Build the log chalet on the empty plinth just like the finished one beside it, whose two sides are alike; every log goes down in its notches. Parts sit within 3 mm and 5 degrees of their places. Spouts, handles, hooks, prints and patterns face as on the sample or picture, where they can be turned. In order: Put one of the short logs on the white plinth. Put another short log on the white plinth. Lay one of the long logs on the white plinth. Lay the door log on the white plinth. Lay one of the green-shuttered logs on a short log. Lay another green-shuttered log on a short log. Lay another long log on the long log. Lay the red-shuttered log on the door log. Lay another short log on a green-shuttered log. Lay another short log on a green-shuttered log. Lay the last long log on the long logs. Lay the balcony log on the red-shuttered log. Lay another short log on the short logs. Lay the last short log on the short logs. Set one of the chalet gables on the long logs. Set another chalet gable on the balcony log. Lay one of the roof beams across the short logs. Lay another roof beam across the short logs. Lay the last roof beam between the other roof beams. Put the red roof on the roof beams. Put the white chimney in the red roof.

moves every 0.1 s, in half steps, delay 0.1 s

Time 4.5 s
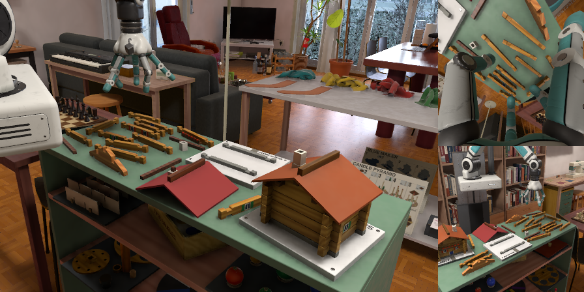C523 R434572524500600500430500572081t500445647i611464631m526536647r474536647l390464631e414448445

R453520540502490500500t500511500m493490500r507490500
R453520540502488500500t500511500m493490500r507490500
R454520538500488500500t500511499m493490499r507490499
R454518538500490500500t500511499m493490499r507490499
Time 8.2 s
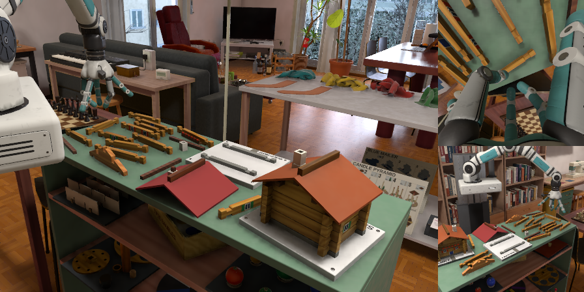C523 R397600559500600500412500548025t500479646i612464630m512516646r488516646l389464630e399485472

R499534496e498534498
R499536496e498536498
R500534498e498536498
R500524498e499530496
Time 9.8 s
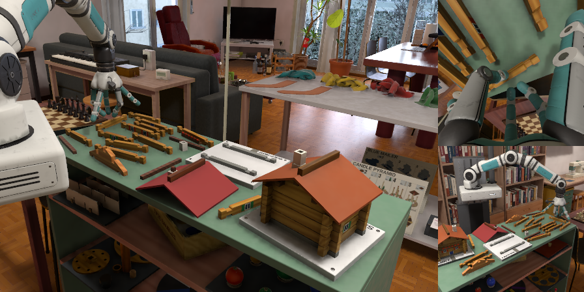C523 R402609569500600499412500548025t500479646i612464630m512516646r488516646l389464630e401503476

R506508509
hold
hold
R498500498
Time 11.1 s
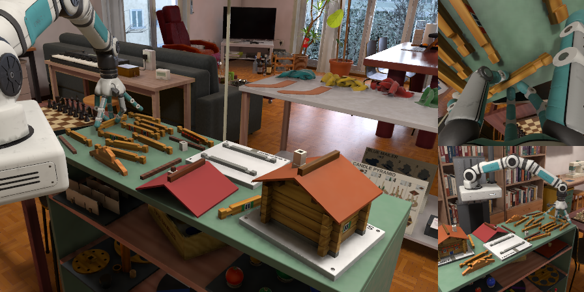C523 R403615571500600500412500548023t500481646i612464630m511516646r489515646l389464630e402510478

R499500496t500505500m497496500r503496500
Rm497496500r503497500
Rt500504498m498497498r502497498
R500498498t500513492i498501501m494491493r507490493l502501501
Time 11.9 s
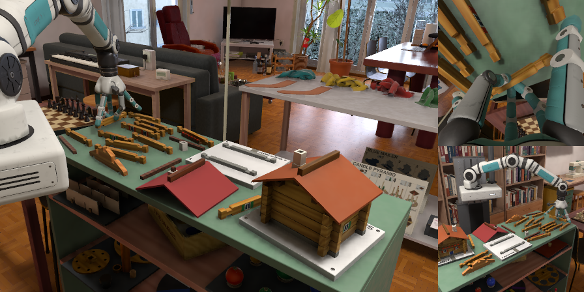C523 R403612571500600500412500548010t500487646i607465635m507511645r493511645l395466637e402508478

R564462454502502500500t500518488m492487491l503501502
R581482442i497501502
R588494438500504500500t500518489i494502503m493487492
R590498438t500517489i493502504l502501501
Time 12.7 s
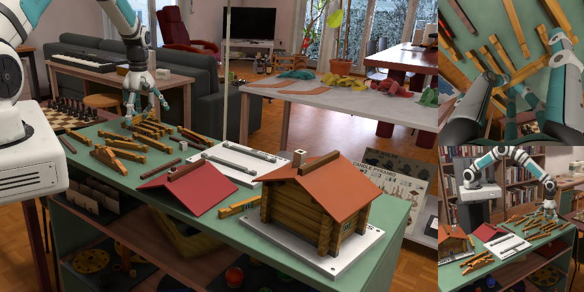C523 R435604549500600500414500551010t500487646i594470643m507511646r493511646l402468641e416487464

R588500438500504500500i497501501m494487492l504501502
R588500438
R590500438500504498500t500516490m495488493l504501502
R588500436r505487492
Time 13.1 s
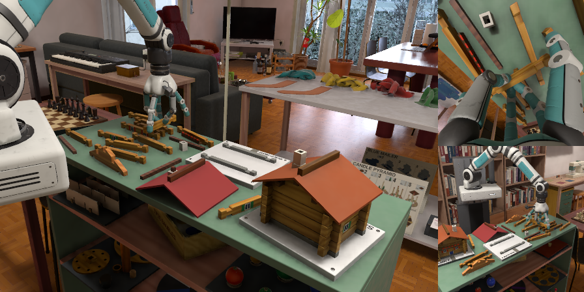C523 R455604535500600500415500553010t500487646i589471645m507511646r493510646l407470643e425482458

R588498438498504500500
R588498438498504500500l502501501
R588500438m496488493
R588500438500502498500
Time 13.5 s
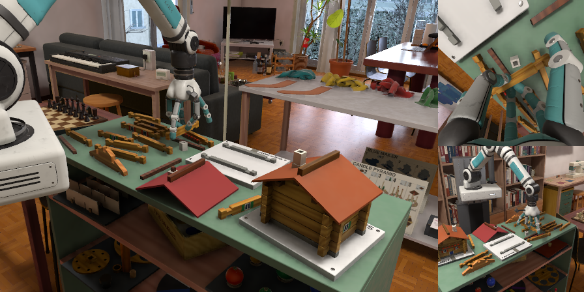C523 R474603522500600500417500556010t500487646i589471645m507511646r493510646l409470645e434480452

R588498438500504498500
R588498438500504500500
R590500438500504500500
R590500438498504498500
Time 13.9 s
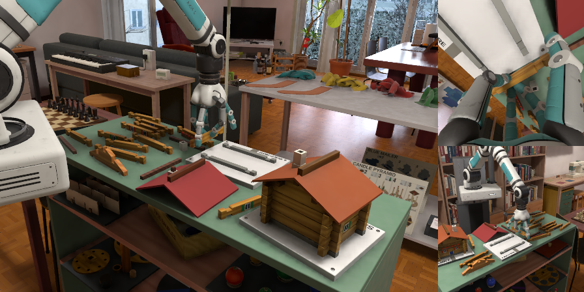C523 R493603509500600500418500557010t500487646i589471645m507511646r493510646l410471645e442479445

R588500438498504498500
R585500439500504500500r504486492
R583502441
R576506446500502498500
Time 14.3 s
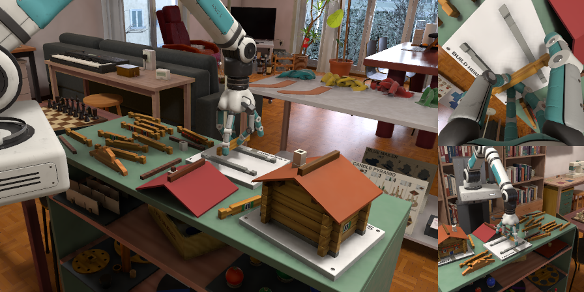C523 R515603494500600500420500560010t500487646i589471645m507511646r493510646l410471645e453483438

R559514459
R540516471500502500500
R522520482
R510518490
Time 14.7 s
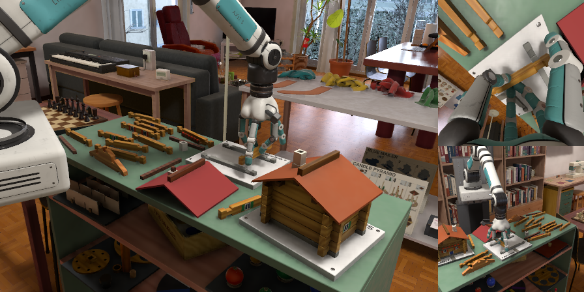C523 R526605486500600500421500561010t500487646i589471645m507511646r493510646l410471645e458486436

R503512494500500498500
Rt500516490m497488493r503486492
hold
hold
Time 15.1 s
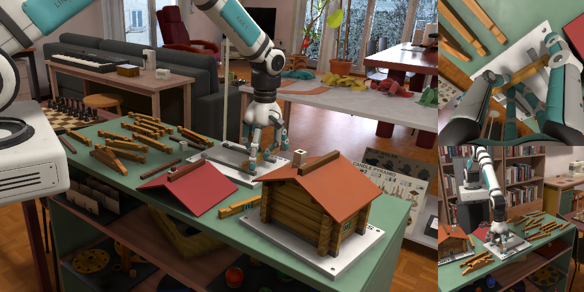C523 R528608485501600500421500561010t500487646i589471645m507510646r493510646l410471645e459487436

R499504496498500500500
R499508496496498499500
R498512498
R500512498
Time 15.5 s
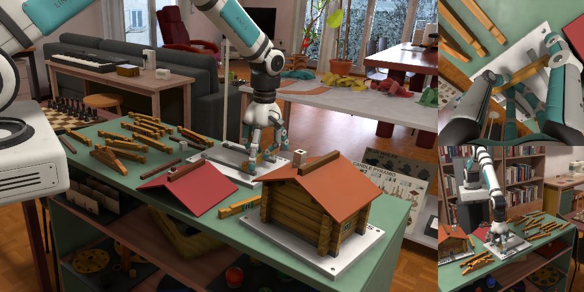C523 R527609485501600499421501561010t500487646i589471645m507510645r492510646l410471645e460488437

R501514496
R499514496t500513492m497491495r504490494
R498510498t500505498m499497499r501496499
R498506498t500499500m500501500r499500500
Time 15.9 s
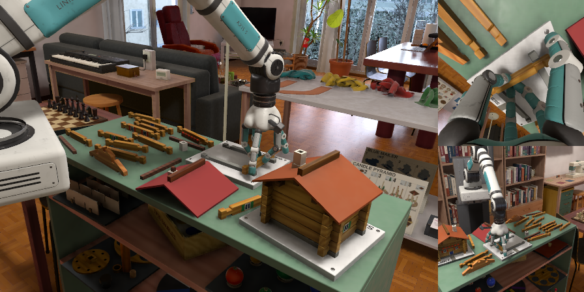C523 R528611485501600498420502560010t500486646i589471645m507510645r492510646l410471645e460489437

Rr499501500
Rm501501499
R500502498t500500499r499501499
Rt500497500i502499499m503502500r498503500l498500499
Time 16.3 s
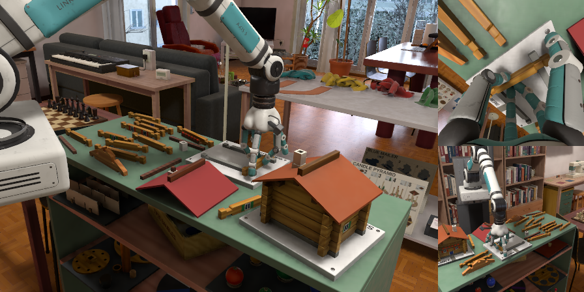C523 R527612485501600498420502560014t500484647i589471645m507512645r492511646l410471645e460490438

Rt500493500i509497495m505506501r495506500l491497495
Rt500493500i513496493l487496492
Rt500496500i517495490m503504501l487496492
R498498498t500499500i514496490r499502501l488496491
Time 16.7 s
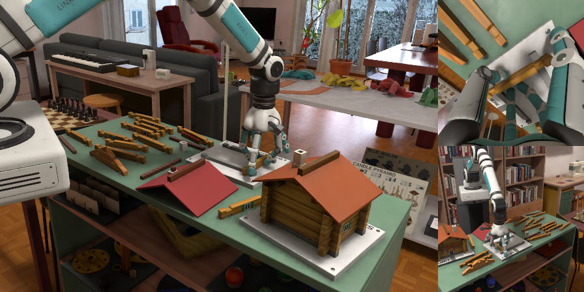C523 R528612485501600498420502560026t500478646i598468640m512517646r488516646l401468640e461490438

R498484498i510497492l489496492
R496468501t500502500i507497493m500499500l491497492
R476458520500504500500t500502499i505498496r501499499l494498495
R455458542500510500500t500508497i500500501m496495498r504494497l501500500
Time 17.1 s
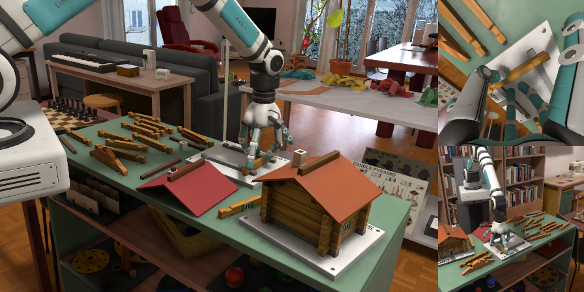C523 R527607486501600498421502561027t500479646i611464631m512517646r487518647l389464631e459488437

R435474561502520502500t500502500i501500499m499499500r502498500l499500499
R425492571502530502500t500504498i498501502m498497498r503497498l501500501
R420502576502534502500t500497502i501500499m501501501r499502501l498499498
R420502576504536503500t500501500m499499500r501499500l499500500
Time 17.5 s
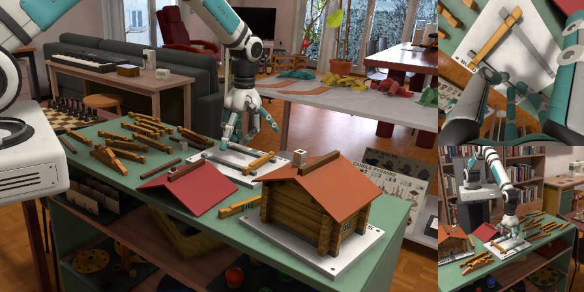C523 R513603500500600499432501574019t500483645i611464630m510514645r490514645l388464630e452484441

R420502576504538503500t500506498i496501503m497496498r503496498l504502504
R422502576504538501500t500499501i501499499m501501501r499501501l499500499
R422504576504536501500
R420504574506536503500r498503502
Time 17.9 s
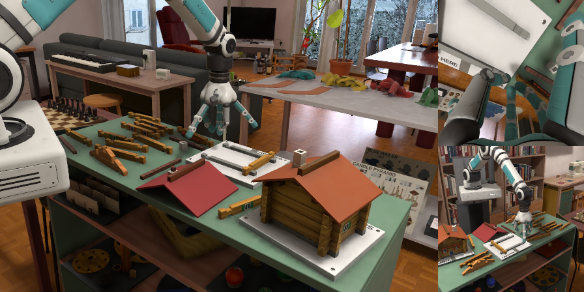C523 R495603518499600501455499590017t500484645i611464631m510513645r490514645l389464631e445484449

R420504574506536503500i501500499r499501501
R420502574504536501500
R420502576504538501500
R420502576504538501500
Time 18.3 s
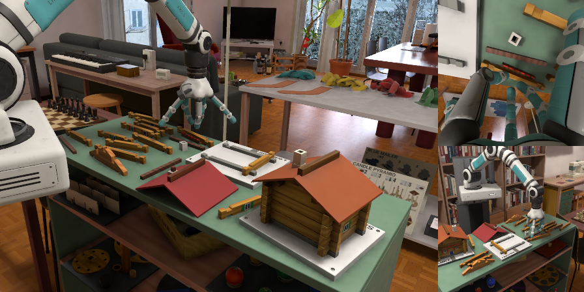C523 R478604535499600504482496598023t500481647i613463629m511515647r489516647l387464629e437487456

R420502574504536501500
R420502574504536501500
R420502576506536499500
R420504576504536499500
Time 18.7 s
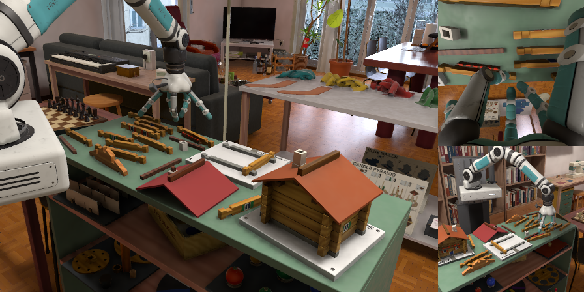C523 R461604552501600506509494599023t500481647i613463629m511516647r489516647l387464629e429492464

R420504576504538499500
R422504574504538499500
R425504571504534501500
R430506566504532501500
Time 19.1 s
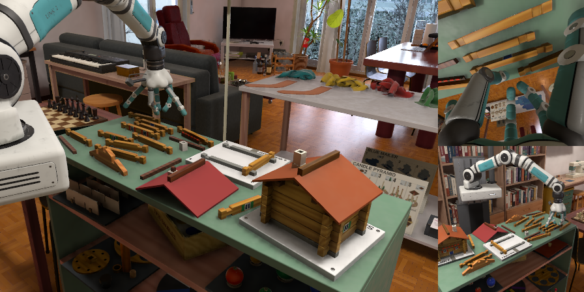C523 R444605570504600508536491593023t500481647i613463629m511516647r489516647l387464629e421501472

R445514552504524499500
R460520535502514498500
R478520518502506500500
R491518506502502500500
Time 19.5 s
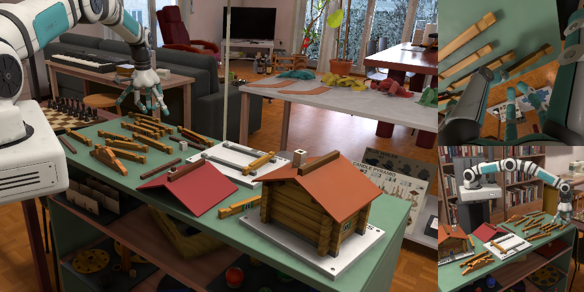C523 R433609581506599509550490586023t500481647i613463629m511516647r489516647l387464629e414516479

R496510499
R498504498
hold
hold
R500510498
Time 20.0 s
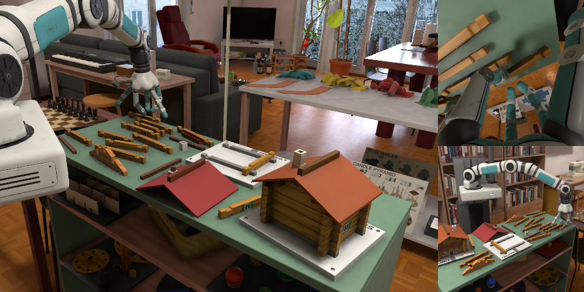C523 R433610581506599509551489586023t500481647i613463629m511516647r489516647l387464629e414517479

R500520498
R500524498
R500518498t500502500m499499500r501499500
R499512496t500505500m497496500r503496500
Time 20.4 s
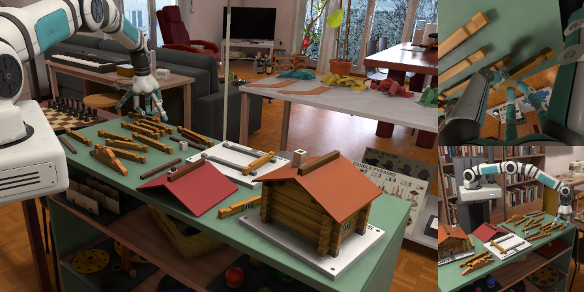C523 R433613581505599509551490586023t500481647i613463629m511516647r489516647l387464629e414519480

R499506496t500505500
Rt500505500m497496500r503496500
Rt500503499m499498499r501498499l500500501
Rt500510494i496501503m495493495r505493495l503501503
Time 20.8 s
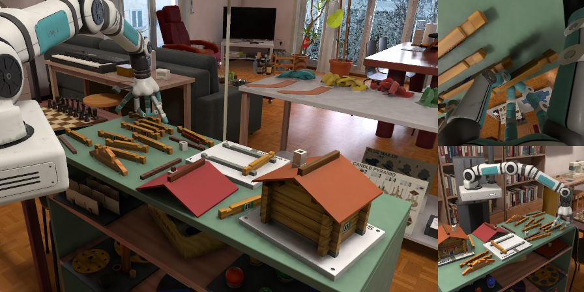C523 R433615581506599509551489586014t500486647i613463629m509512647r491513647l387464629e414520480

Rt500516489i494502505m492488491r508488491l506502505
R499498496i494502505l506502505
R499486496t500516490i494502505m493488492r507488492l506502505
R501470494t500518489i494502505m492486491r508486491l506502505
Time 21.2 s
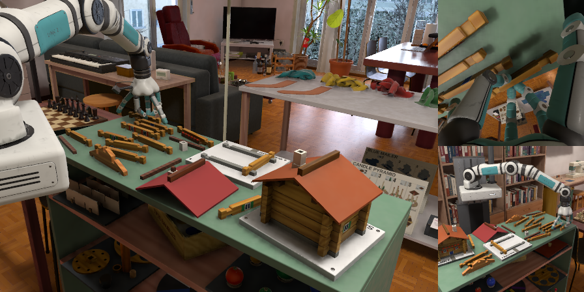C523 R433615581505599509551489586010t500488645i608465633m507511645r493511645l392465633e414520480

R514454482500496500500t500519488i494502505m491485490r508485490l506502505
R531446467500490500500t500519487i494502504l506502504
R547460448500478500500i494502504m492486490l507502504
R555480437498468502500i494502504m493486491r507486491l507502504
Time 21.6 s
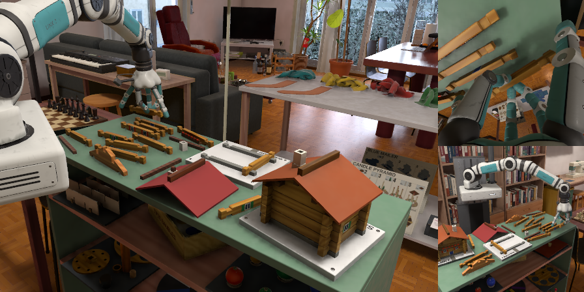C523 R436606578505599509548489587009t500488646i602467638m507511645r493511645l398467638e416510477

R558492434498464502500t500518488i493502504l507502504
R557498436498464500500i493502504l507502504
R557498438498464500500
R557498438498464500500i496502502r506486491l505501502
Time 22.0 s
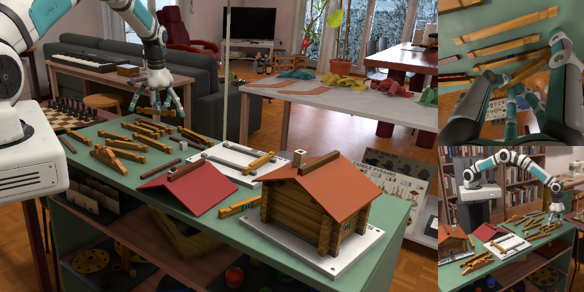C523 R448604565502600509524490597010t500488646i594469643m507511645r493511645l406470643e422497470

R557500438496464499500
R557500438496464499500
R557498438498464500500
R555498437498464500500
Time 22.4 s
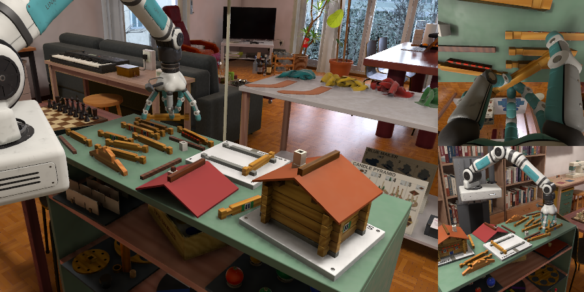C523 R462603550500600508493492599010t500488646i590471645m507511645r493511645l411471645e430490462

R555498437498464500500i499500500m494486491
R557500438498464500500
R557498438498466500500
R557500438496466499500
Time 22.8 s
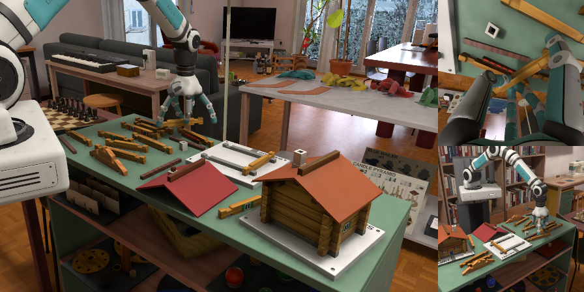C523 R473603538498600507470493595010t500488646i589471645m507511645r493511645l411471645e434486458

R557500438496464497500
R557498438498464498500m495485491r505486491
R555498437498464500500
R555500437498464500500
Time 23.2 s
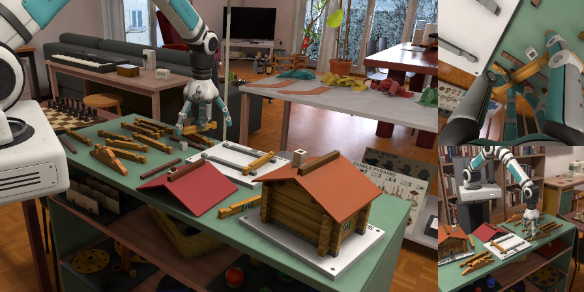C523 R485603525498600504446495584010t500488646i589471645m507511645r493511645l411471645e440484452

R552504441498466498500
R547506448498470498500
R539512459498478498500t500519487r504485492
R529518467498484500500
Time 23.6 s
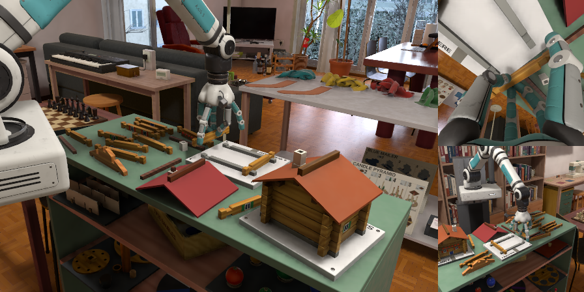C523 R497603512497600503426496567010t500487646i589471645m507510645r493511645l411471645e445483447

R516520479500492500500
R508516489500498498500
R501510494
hold
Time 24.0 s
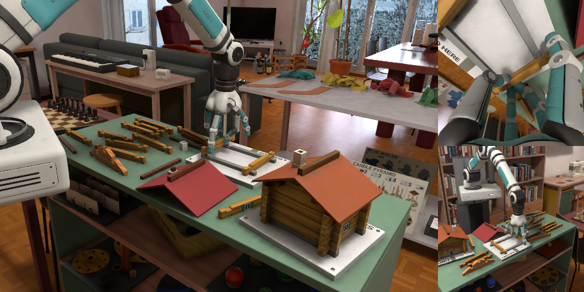C523 R501607508498600502421497562010t500487646i589471645m507510645r493510645l411471645e448484446

hold
hold
R500504498500500502500
R500510500498500502500
R500514498m496485491r504485491
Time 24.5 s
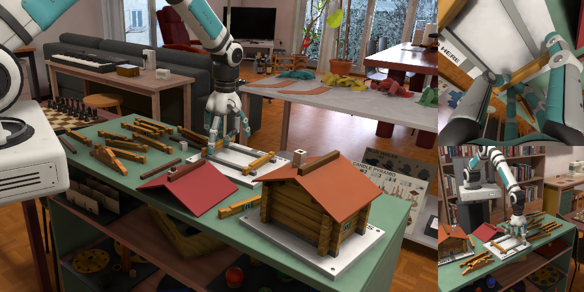C523 R501608508498600502421497562010t500487646i589471645m507510645r493510645l411471645e448485446

R498514498
R500512498
R500512498t500514491m496489494r504490494
R500510498t500505497m499496498r501496498
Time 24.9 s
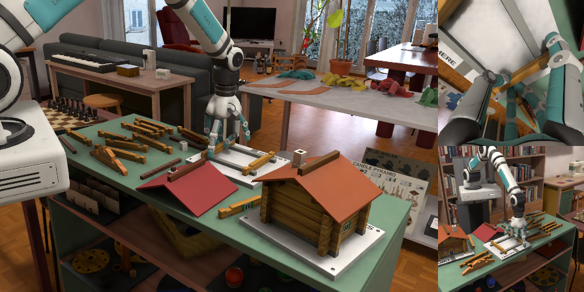C523 R501611508497600501421498562010t500487646i589471645m507510645r493510645l411471645e449487448

R498506498t500499500m500501500r499500500
R498502498r499501500
Rm501501500
Rt500500499r499501500
Rt500497500i502499499m502502500r498502500l498500499
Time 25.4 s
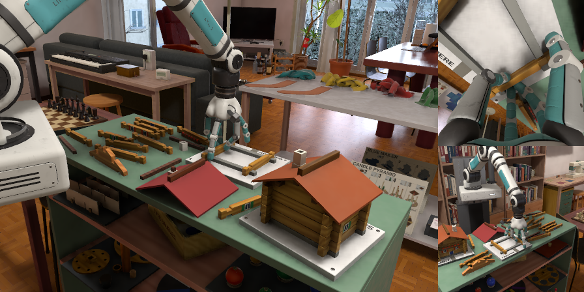C523 R501612508497600501421498562014t500485646i589471645m508512646r492512645l411471645e449487448

Rt500493499i509497495m505506500r495506500l491497495
Rt500493500i513496493m504505501r496505501l487496493
Rt500496500i517494489l483495490
R500498498t500499501i514495490l488496492
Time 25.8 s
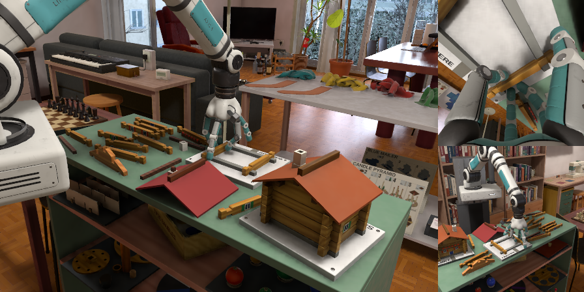C523 R501612508497600501421498562026t500478646i598468640m512516646r488517646l402468640e449487448

R498484498i510497492l490497492
R496470497500502500500i507498494r500499500l492497493
R482464500500512500500t500501499m499499499l495498495
R466466506500524500500t500505498i500500501m497496498r502496498l500500501
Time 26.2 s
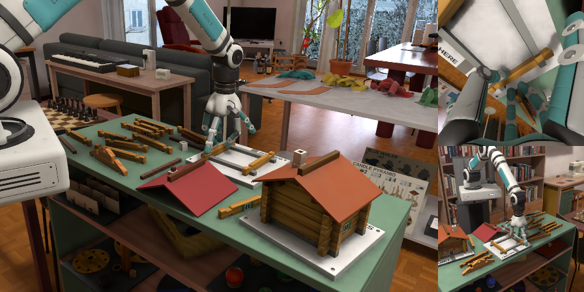C523 R501608508497600501423498563027t500478647i611464631m512517646r488517646l389464631e448485447

R458478508500532500500t500501500i501500499m500499500r500499500l499500499
R457490510500536500500t500503499i499500501m499498499r502498499l501500501
R458500508500538500500t500505498i494502505m498496498r503496498l506502505
R458502508500538500500t500499501i501499499m501502501r499501501l499500499
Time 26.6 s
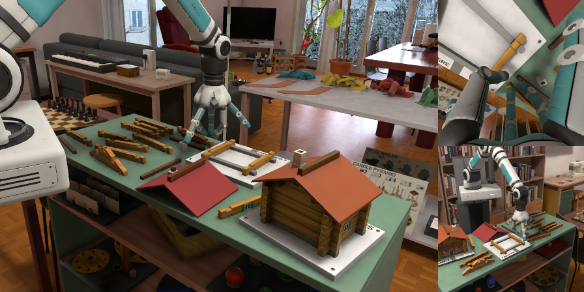C523 R492603510498600501440498580021t500481645i611464630m511515645r489515646l389464630e443481446

R456504508500538500500i502499498
R458504508500538500500m502503502
R458506508500538500500r499502501
R458506508500538500500
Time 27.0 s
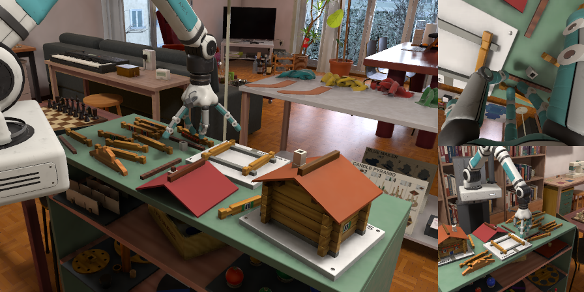C523 R483604513499600501466498594024t500480646i612463630m512516646r488516646l388464630e438478447

R458506508500538500500
R458506508500538500500
R458506508500536500500
R458504508500536500500
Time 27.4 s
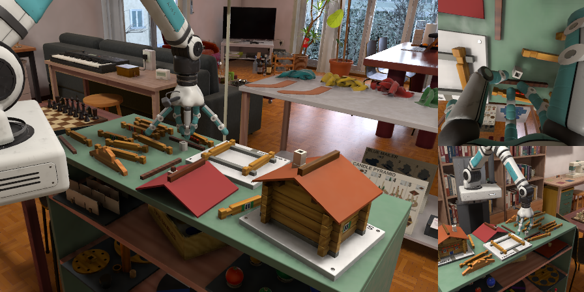C523 R473606515499600501494499600025t500480647i612463629m512516646r488516647l388464629e434477448

R458504508500538500500
R457506510500538500500
R458506508500538500500
R458506508500538500500
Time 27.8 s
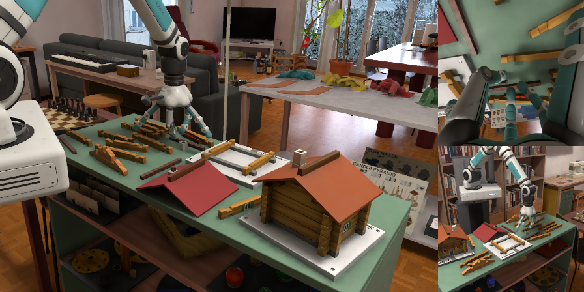C523 R464607518500600501523499597025t500480647i612463629m512516646r488516647l388464629e430476450

R458506508500538502500
R458506508500536502500
R462506507500536500500
R464506507500532500500
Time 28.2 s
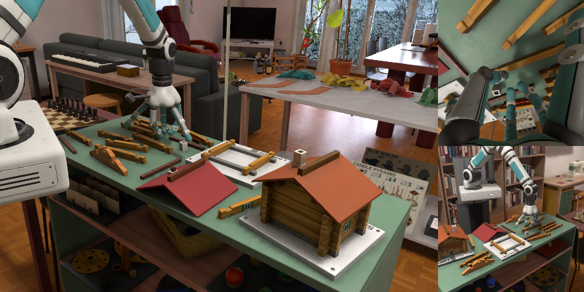C523 R455608520500600500549500587025t500480647i612463629m512516646r488516647l388464629e426476452

R468506506500526500500
R475508503500520500500
R481508502500512500500
R484508501500506500500
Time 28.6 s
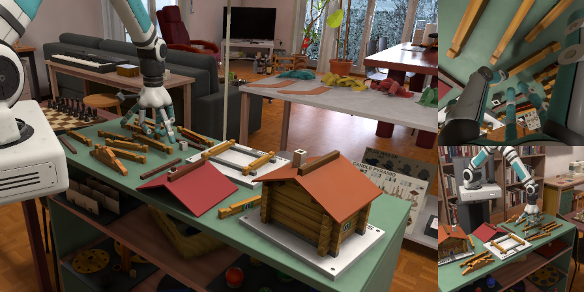C523 R449609522500600500565500576025t500480647i612463629m512516646r488516647l388464629e423476453

R490506500
hold
hold
hold
R501512496
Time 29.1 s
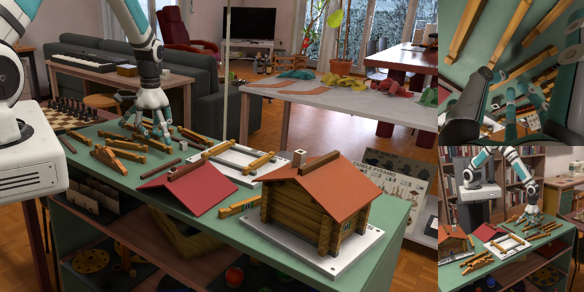C523 R447610522500600500565500576025t500480647i612463629m512516646r488516647l388464629e422477454

R501524496
R500528498
R500522498t500502500m499499500r501499500
R498514498t500505500m497496500r503496500
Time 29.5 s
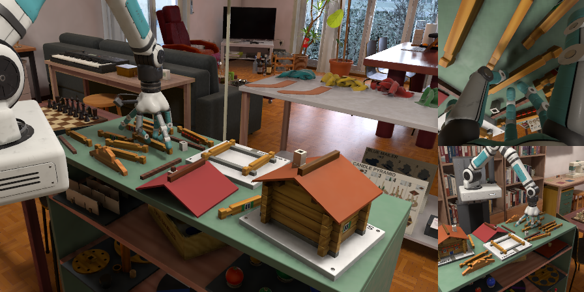C523 R448614522500600500565500576025t500480647i612463629m512516646r488516647l388464629e423479456

R498506498
Rt500505500m497496500r503496500
R500502498t500505500m497496500r503496500
Rt500505497i499500501m497496497r503496497
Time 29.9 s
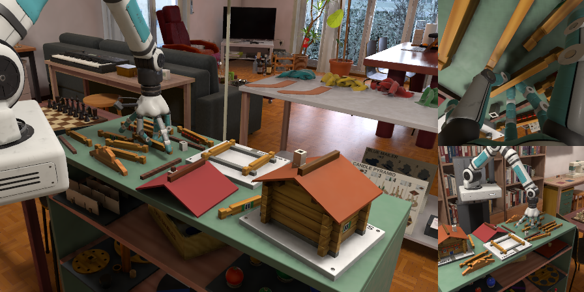C523 R448616522500600500565500576016t500485647i612463629m509513647r491513647l388464629e423480457

Rt500513491i496502504m493490492r508489492l503501503
R498498498t500518488i494502505m491487490r509486490l506502505
R498484498t500516490i494502505m493489492r507488492
R503468494t500519488i494502505m492486491r509486490l506502505
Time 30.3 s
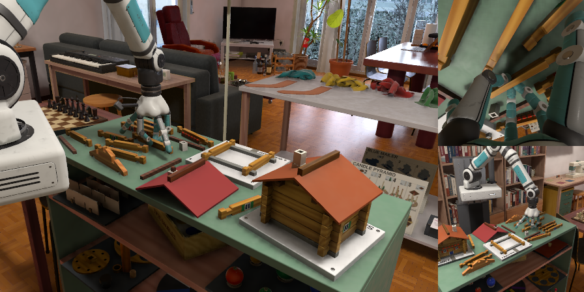C523 R448616522500600500565500576010t500487645i610464632m507511645r493511645l390464631e423480457

R522452482t500520487i494502505m492485490r509485489l506502505
R543446468i494502504l506502504
R566458454i494502504l506502504
R582478445500498502500i494502504l506502504
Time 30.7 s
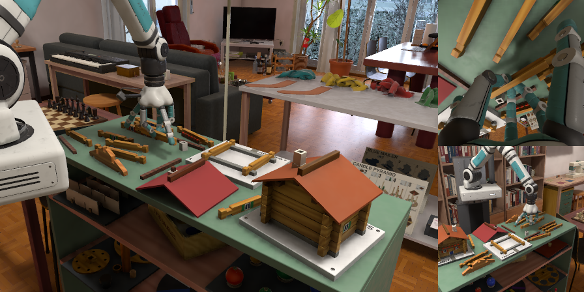C523 R452606519500600500565500576009t500488645i603467638m507511645r493511645l397467637e424474451

R590490438i493502504r508485489l507502504
R592494439500498500500i493502504l507502504
R592494439i494502503m493485490l507502504
R592494437498496500500i494502503l506502503
